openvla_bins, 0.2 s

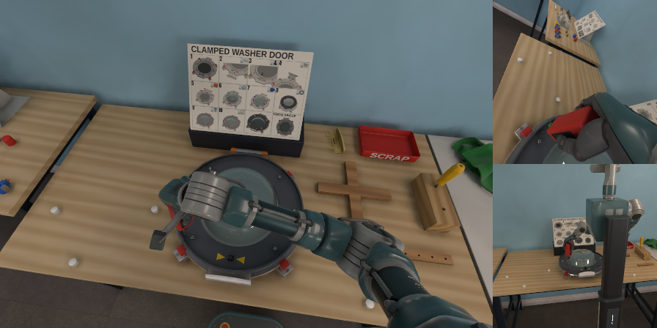R -162 121 610, 0 56 83, -79 -51 34, 34, tips 29 22 124, 20 72 125, 2 70 125, -12 65 121, -27 88 110. Base. Camera 1605, 0 -57 -82

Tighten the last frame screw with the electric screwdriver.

128 128 128 128 129 129 51 128 128 128 128 128 128 128 128 128 128 128 128 128 128 128 128 128 128
